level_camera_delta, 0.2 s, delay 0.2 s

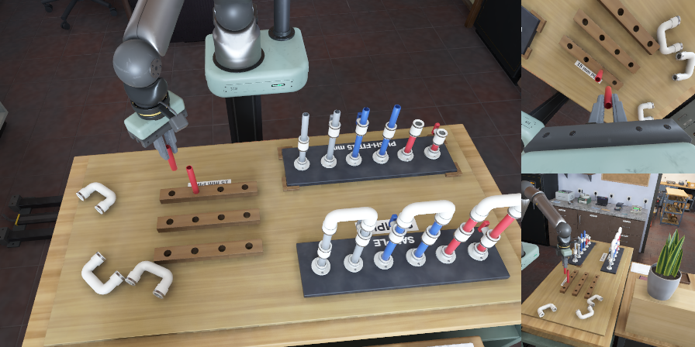R -219 616 531, 0 100 0, -64 0 -76, 13. Base. Camera 803, -3 80 60, 100 4 0

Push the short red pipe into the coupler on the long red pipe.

R555413509500500500487 B500500500
